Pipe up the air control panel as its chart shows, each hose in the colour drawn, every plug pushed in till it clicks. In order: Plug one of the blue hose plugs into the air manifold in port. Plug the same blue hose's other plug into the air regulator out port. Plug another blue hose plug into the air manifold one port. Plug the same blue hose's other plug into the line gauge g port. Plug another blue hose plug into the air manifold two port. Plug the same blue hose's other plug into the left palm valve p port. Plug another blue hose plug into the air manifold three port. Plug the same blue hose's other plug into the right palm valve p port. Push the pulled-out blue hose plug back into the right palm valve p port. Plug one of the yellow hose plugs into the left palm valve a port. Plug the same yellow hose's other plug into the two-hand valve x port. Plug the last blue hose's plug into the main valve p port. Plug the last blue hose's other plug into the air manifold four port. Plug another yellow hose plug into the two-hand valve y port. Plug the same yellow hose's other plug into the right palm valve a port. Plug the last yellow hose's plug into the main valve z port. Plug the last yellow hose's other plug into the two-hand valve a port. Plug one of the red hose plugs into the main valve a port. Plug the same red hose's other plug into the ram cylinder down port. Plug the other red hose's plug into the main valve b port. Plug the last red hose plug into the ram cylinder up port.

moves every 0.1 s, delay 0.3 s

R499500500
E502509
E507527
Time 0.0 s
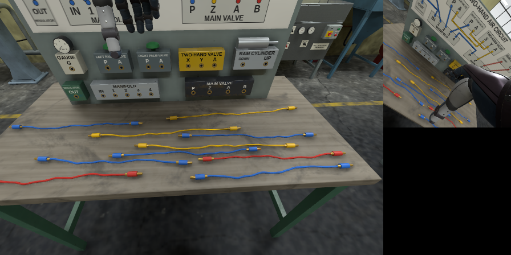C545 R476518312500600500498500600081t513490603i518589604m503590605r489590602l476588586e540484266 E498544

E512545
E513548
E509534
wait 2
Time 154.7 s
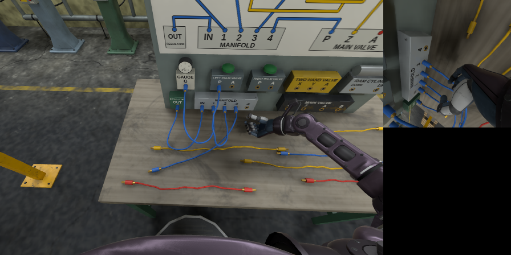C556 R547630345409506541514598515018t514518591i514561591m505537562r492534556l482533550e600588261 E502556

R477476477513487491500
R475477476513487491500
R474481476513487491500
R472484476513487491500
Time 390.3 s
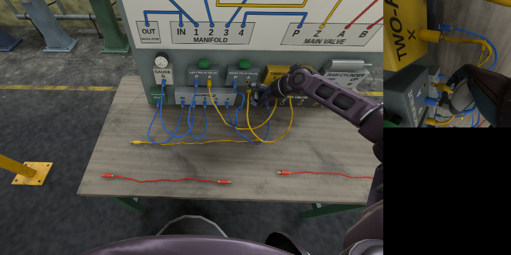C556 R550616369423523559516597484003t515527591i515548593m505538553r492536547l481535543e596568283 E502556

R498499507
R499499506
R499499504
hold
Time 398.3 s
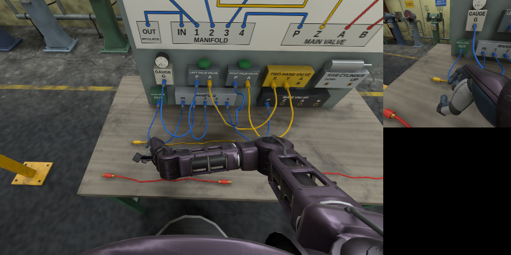C556 R453641317438578502507503600017t514519590i514560592m505536563r492534555l482533550e546601295 E502556

R500504504
hold
hold
hold
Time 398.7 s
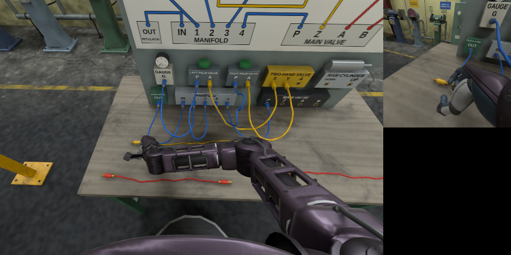C556 R446650325443582505505498600017t514519590i514560592m505536563r492534555l482533550e537602295 E502556

hold
R500501500
hold
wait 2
R501511509
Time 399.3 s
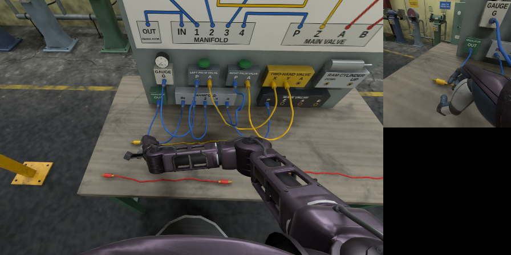C556 R446650325443582505505498600017t514519590i514560592m505536563r492534555l482533550e537601295 E502556

R503521519500499500500
R502521526
R499514527
R491509524
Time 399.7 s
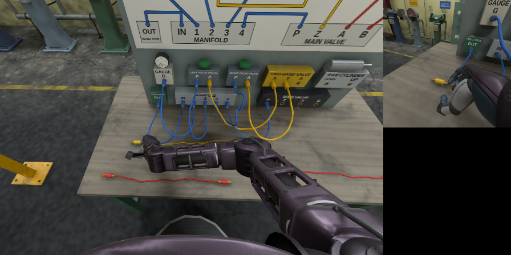C556 R447653328443582505505498600017t514519590i514560592m505536563r492534555l482533550e536602295 E502556

R483507517
R479509509e473505491
R481511502e476509487
R489508498e485507489
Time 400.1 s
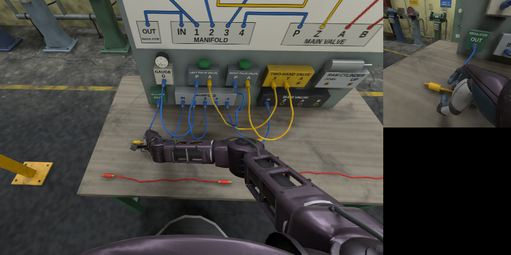C556 R445659338443582504504498600017t514519590i514560592m505536563r492534555l482533550e532602294 E502556

hold
Rr500499500
Rt501505500i501495500
R498502499
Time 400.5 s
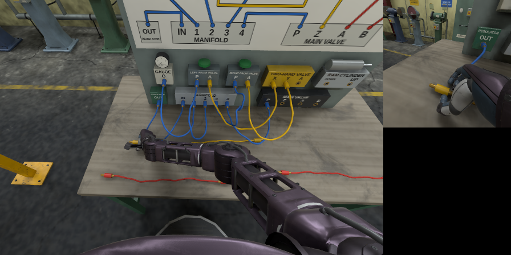C556 R439662339443582504504498600017t514519590i514560592m505536563r492534555l482533550e523604291 E502556

Ri500495500
Rt500502500i500495500
Ri501495500
Rt499497500i500495500
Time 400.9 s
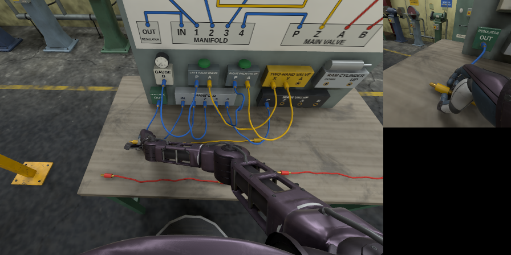C556 R439662339443582505504498600011t515523590i515556592m505536563r492534555l482533550e522604291 E502556

Ri500495500
Ri501495500
Ri501495500
Ri501495499
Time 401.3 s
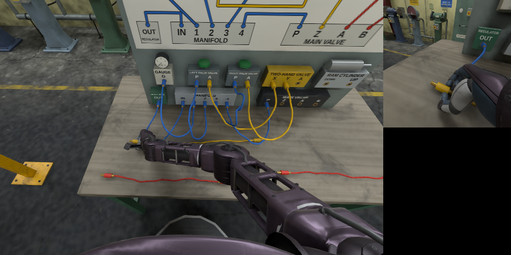C556 R439662339443582505505497600008t514522590i515550592m505536563r492534555l482533550e522604291 E502556

Rt501505499i501496497
Rt502516494i503487491m500500498r500500498l500500499
Rt503524488i504481484m500500497l501500498
Rt503525486i505478482r500500497
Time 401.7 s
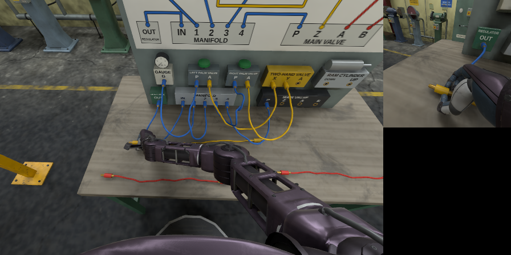C556 R439662339443582505505497600008t514520590i516546592m505536563r492534555l482533550e522604291 E502556

Rt503525485i506477481m500500497l501500498
Rt503525484i506476480m500500497r500500498l500500498
Ri506475479r500500498l500500498
Rt503525483m500500497r500500498l500500498
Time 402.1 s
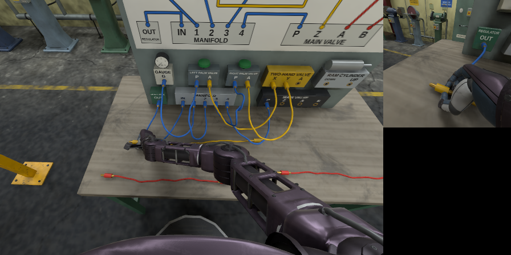C556 R439662339443582505504498600004t515525591i516547592m505536560r492534553l483533548e522604291 E502556

hold
Rt503525483i507474478m500500497r500500498l500501498
R499500497
R498493488
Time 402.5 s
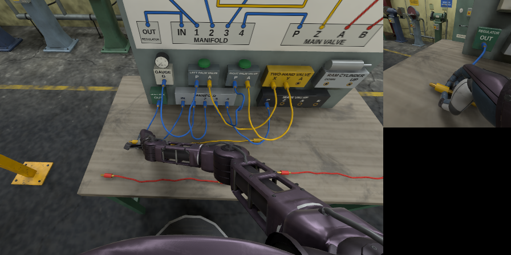C556 R439662339443582504504498600004t515526591i515547593m505537557r492534551l482533546e522604291 E502556

R496483479500500501500t503525482i507474477m500501498r500500498l500501499
R497472470499499502500
R499464466498499503500e521499505
R504458470496499505500r499501499e524495509
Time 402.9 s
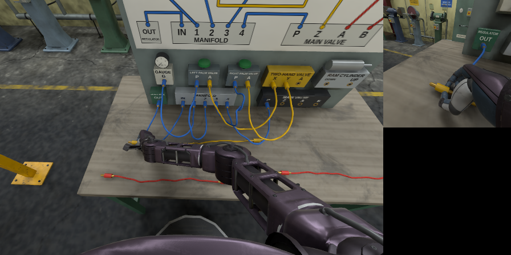C557 R439660337443582504504498600004t515526591i515547593m505537554r492534550l482534544e523604291 E502556

R506454477494498507500e524492510
R509451483492498509500e525489511
R510448487492497510500e525486512
R511447490491497511500r500501499e525484512
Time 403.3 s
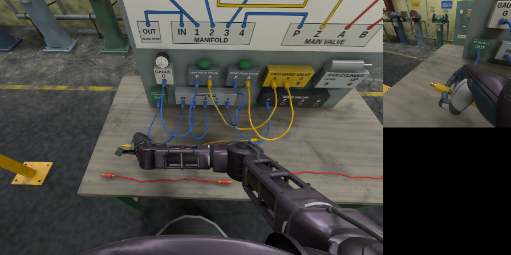C556 R439646325438579501503501600004t515526591i515547593m505538553r492535548l482535543e531604293 E502556

R511446492491497511500e524482512
R512445494490497511500e524481512
R512446495490496512500e523481511
R512445496490496512500e522480510
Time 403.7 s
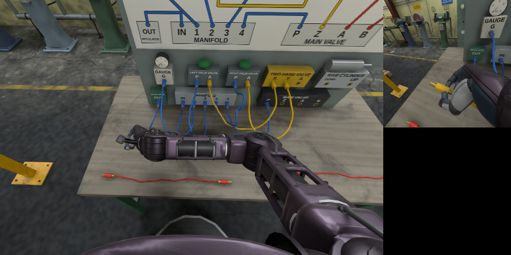C556 R443625320428569490499513599004t515526591i515547593m505538553r491535548l482535543e541599297 E502556

R512445496490497512500e520479509
R512444496490497512500
R511445496491496512500
R510446496491496512500
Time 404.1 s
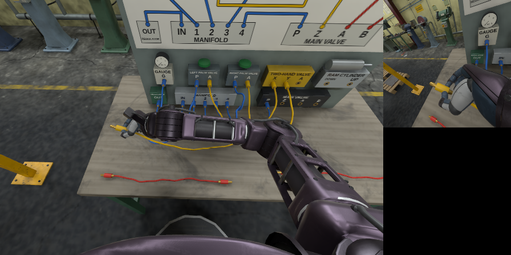C556 R447603318419555479492525596004t515526591i515547593m505538553r491536547l482535543e549592301 E502556

R509447496491497512500
R509446496490497512500e511479506
R508447496490497511500
R508446497491497511500
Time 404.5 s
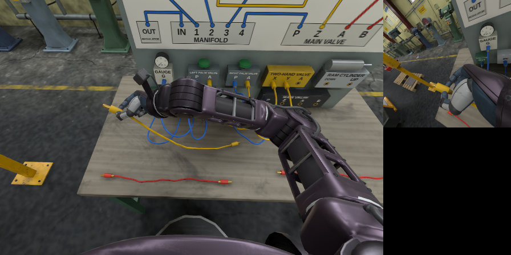C556 R452581316412537469482535592004t515526591i515547593m505538553r491536547l482535543e556584304 E502556

R507446497491497512500
R507446496491496512500
R507446496490496512500
R507446496490497512500
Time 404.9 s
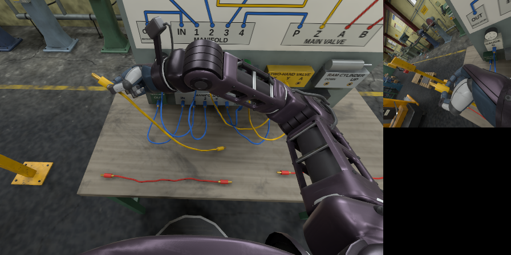C556 R455559315409519462473544586004t515526591i515547593m505538553r491536547l482535543e559576306 E502556

R507449496491497511500
R504467497495498507500
R501486498498499503500
hold
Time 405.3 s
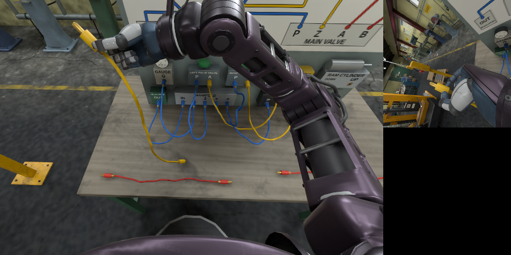C556 R459537314410498457462549578004t515526591i515547593m505538553r491536547l482535543e559570308 E502556

hold
hold
hold
hold
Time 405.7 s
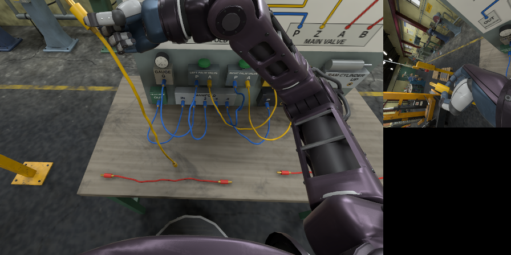C556 R460530313411493456458550576004t515526591i515547593m505538553r491536547l482535543e559567309 E502556

R498500499
R497500498
hold
hold
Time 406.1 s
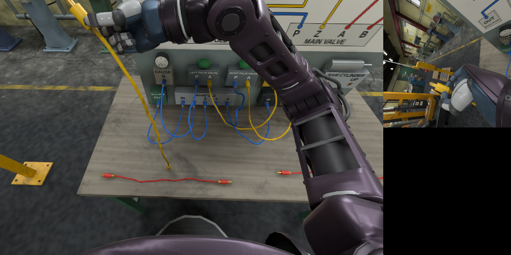C556 R460531313411493456458550576004t515526591i515547593m505538553r491536547l482535543e559567309 E502556

hold
hold
B500497500
B502488500
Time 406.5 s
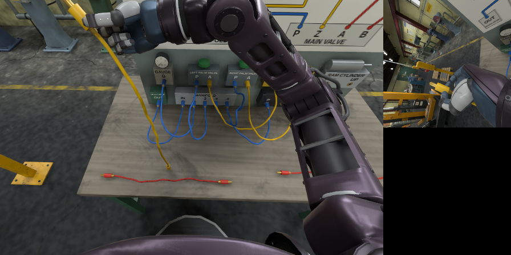C556 R459531313411493456458550576004t515526591i515547593m505538553r491536547l482535543e558567309 E502556

B504476500
B505463500
R507499501 B506453500
B507446500
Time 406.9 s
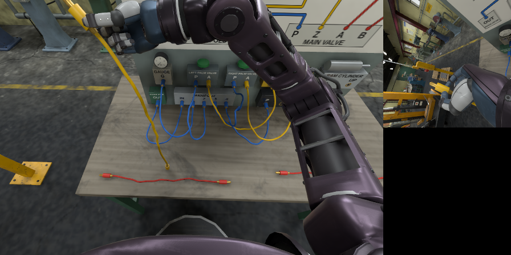C556 R459531313411493456459550576004t515526591i515547593m505538553r491536547l482535543e559567309 E502556

B508443500
B507445500
B507451500
B506459500
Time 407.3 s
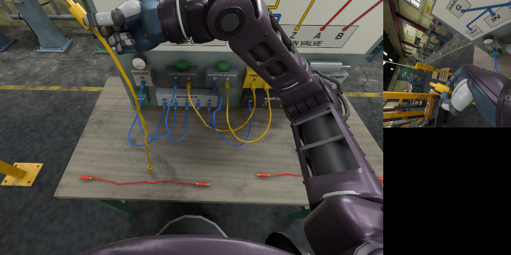C556 R459531313411493456458550576004t515526591i515547593m505538553r491536547l482535543e556567309 E502556

B504472500
B501485500
hold
hold
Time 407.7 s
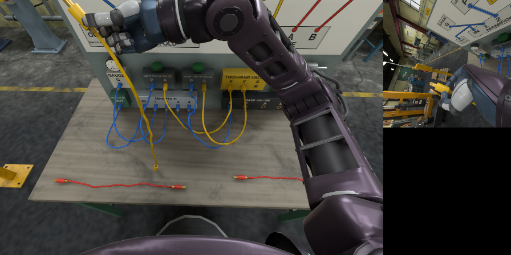C556 R459530313411492456458550576004t515526591i515547593m505538553r491536547l482535543e555567309 E502556

hold
hold
hold
hold
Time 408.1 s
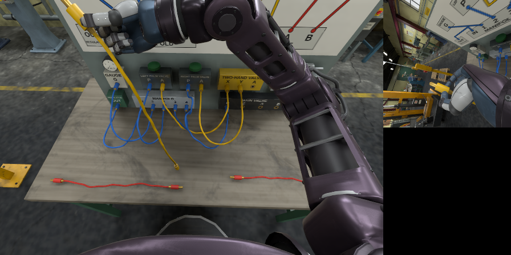C556 R459531313411493456459550576004t515526591i515547593m505538553r491536547l482535543e558567309 E502556

hold
hold
hold
R521501504496503500500
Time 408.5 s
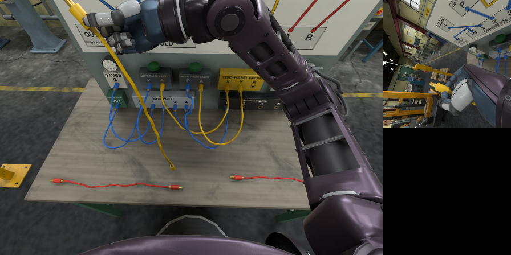C556 R459531313411493456458550576004t515526591i515547593m505538553r491536547l482535543e558567309 E502556

R544503508491507500500
R558505510488509500500
R558507509488509500500
R554512509488508499500
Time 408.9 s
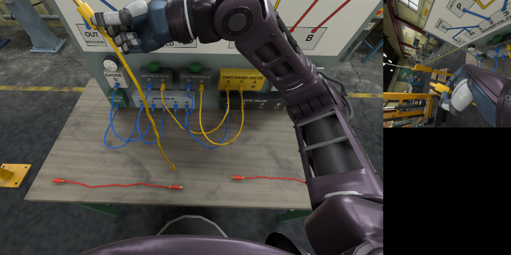C556 R465531315409491459460553575004t515526591i515547593m505538553r491536547l482535543e561568308 E502556

R551517509489508499500
R550522509489508499500
R550525508488508500500
R548528507488508500500
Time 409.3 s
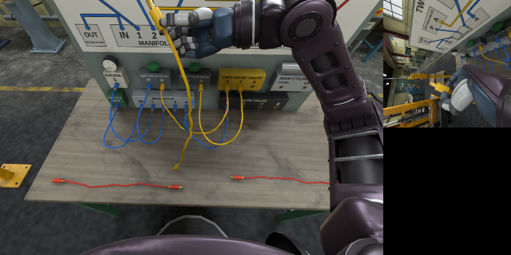C556 R487534319405485472470565570004t515526591i515547593m505538553r491536547l482535543e579571298 E502556

R547530507488509500500
R544533506489509499500
R543535506489509499500
R541538505488508499500
